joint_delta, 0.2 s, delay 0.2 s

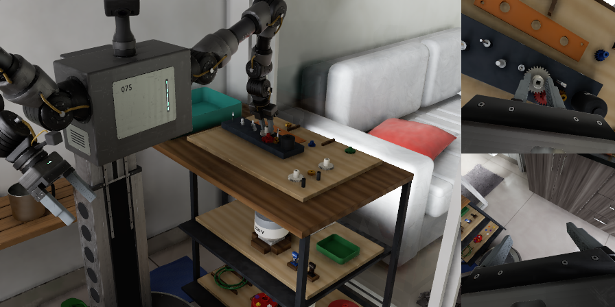R joints 1 145 -38 141 15 4 -85, 408 -393 367, 62 34 -71, 60 -78 15, 110. L joints 0 114 -105 116 14 -21 -2, 0 706 88, -3 34 -94, 100 8 0, 30. Torso joints 773. Base. Camera 1281 -852 943, -62 65 -44, 72 69 0

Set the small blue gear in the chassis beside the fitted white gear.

R500499499499500500499500 L490551517521488530503500 B500500500
